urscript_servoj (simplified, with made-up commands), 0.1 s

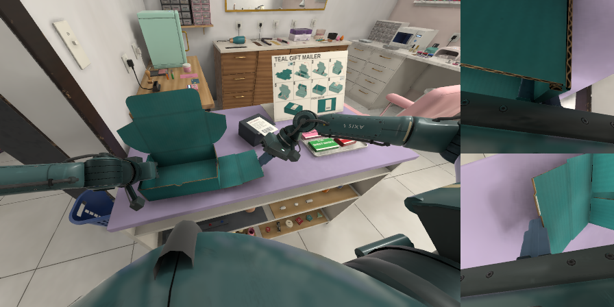R joints 80 67 -97 107 -69 53 -146, 430 -208 33, 5 57 -82, 8 82 57, 0. L joints 99 47 -122 122 40 -55 93, 484 163 34, 59 -12 -80, 9 99 -7, 9. Torso joints 329. Base. Head -14 46. Camera 108 -20 458, 68 -17 -72, -25 -97 0
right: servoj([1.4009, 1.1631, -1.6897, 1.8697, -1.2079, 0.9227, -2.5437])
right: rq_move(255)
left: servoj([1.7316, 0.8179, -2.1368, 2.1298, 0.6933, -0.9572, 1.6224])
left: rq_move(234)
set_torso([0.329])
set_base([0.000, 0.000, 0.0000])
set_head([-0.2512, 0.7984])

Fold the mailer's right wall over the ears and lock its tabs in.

right: servoj([1.3225, 1.1764, -1.6158, 1.8480, -1.0037, 0.8643, -2.7137])
right: rq_move(162)
left: servoj([1.7376, 0.7822, -2.1412, 2.1289, 0.6982, -1.0069, 1.6139])
left: rq_move(255)
set_base([0.000, 0.000, 0.0001])
